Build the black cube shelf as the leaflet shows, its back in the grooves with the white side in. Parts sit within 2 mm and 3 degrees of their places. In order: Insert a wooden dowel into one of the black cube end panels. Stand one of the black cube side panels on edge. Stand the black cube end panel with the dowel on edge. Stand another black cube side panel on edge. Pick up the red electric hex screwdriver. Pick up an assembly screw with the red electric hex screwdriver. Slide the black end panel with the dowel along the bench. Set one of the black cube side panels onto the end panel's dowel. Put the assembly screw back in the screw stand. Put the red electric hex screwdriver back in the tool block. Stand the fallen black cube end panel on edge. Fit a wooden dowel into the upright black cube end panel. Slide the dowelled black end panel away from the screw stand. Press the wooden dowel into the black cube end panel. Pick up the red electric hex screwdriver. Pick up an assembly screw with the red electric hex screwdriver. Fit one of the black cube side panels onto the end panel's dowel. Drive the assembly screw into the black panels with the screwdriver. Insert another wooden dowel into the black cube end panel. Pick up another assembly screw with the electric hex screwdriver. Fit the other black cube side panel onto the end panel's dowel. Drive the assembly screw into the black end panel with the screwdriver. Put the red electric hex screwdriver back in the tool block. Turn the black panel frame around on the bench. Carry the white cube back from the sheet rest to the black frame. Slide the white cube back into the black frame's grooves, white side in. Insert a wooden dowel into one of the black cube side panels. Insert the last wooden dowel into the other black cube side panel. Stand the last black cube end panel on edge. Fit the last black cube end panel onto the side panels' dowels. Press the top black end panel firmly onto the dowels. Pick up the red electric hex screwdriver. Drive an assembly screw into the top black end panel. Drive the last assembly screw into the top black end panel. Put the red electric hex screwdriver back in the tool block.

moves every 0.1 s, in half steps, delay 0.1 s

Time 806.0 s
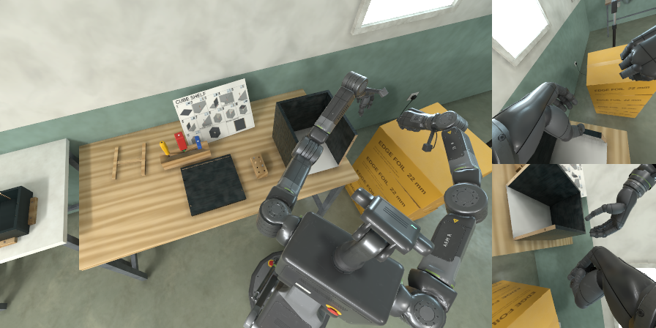C560 R666724425529587540418500558000t521544580i518548625m506543575r490540566l477539560e656681319 L627718445520597483437499422041t514481624i521425626m504427624r488426622l472424609e556714388

Lt501526498i496476497m502523459r502531456l507537469
Lt501518497i497484497m502511466r500517459l504527459
Lm501502483r500504474l501510465
Lm500500493r501500492l500501484
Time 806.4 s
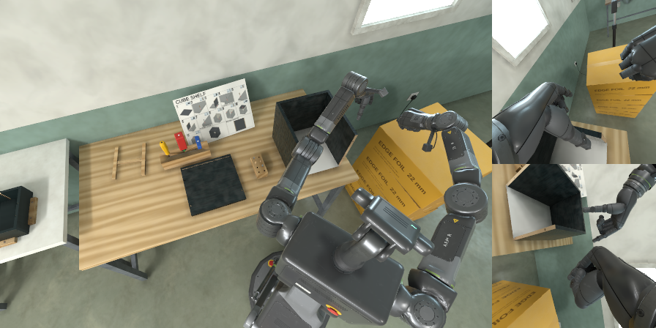C560 R666724425529587540418500558000t521544580i518548625m506543575r490540566l477539560e656681319 L627718445520597483437499422070t515510624i516395624m506456578r489460574l478462572e556714388

Lr501500498l501500496
Lm500500499r501500498l501500498
hold
Lr500500498l500500498
Lr500500498l500500498
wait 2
Rt500500504i499505501m500500501 Lr500499499
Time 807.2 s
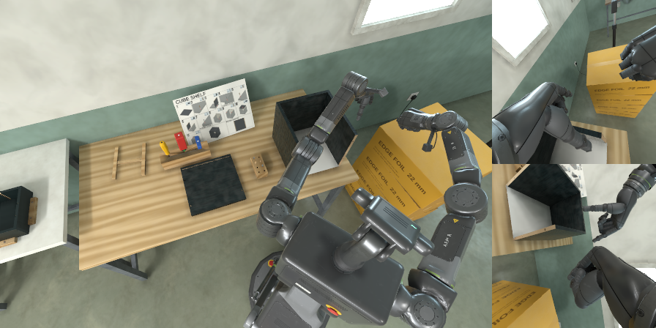C560 R666724425529587540418500558000t521544580i518548625m506543575r490540566l477539560e656681319 L627718445520597483437499422071t516512623i516396624m506456574r490460567l479461560e556714388

Rt499496522i498521504m499502515r500499508l501499502
Rt496476540i498540503m498518537r499502529l501499519
Rt495452537i502550499m498549546r498531551l498516542
Rt496450519i504538496m499557531r498558545l494551542
Rt498468503i504523495m500536511r499557523l494561521
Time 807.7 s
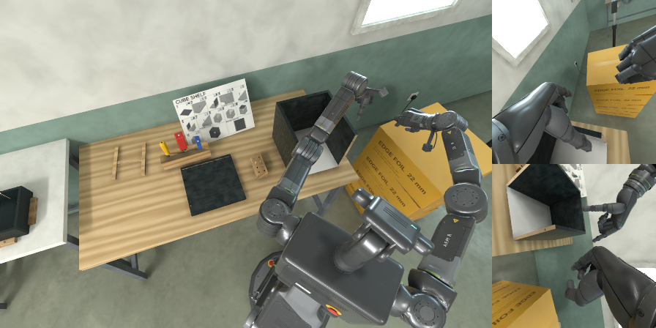C560 R666724425529587540418500558037t517521621i516583629m504563614r489544600l478538584e656681319 L627718445520597483437499422071t516512623i516396624m506456574r490460566l479461560e556714388

Rt499486498i503510497m500519500r499532504l497546499
Rr500516498l500519494
Rm500506500l500507497
Rl500503498
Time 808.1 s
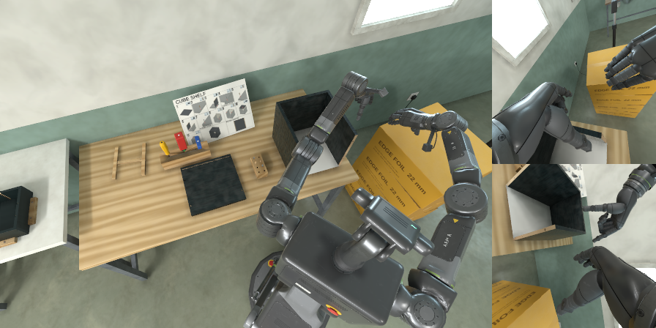C560 R666724425529587540418500558096t515488623i521602625m504604625r488602623l472601604e656681319 L627718445520597483437499422071t516512623i516396624m506456574r490460566l479461560e556714388

hold
hold
Rl500501500
B500499502
B501497508
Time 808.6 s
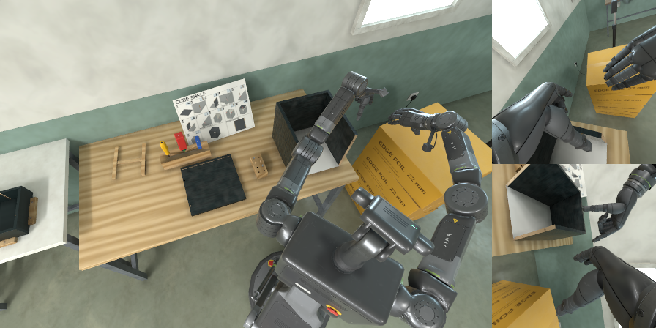C560 R666724425529587540418500558096t515488623i521602625m504607625r488606622l472605602e656681319 L627718445520597483437499422071t516512623i516396624m506456574r490460566l479461560e556714388

B502494518
B503491529
B504487539
L500496497 B505484548
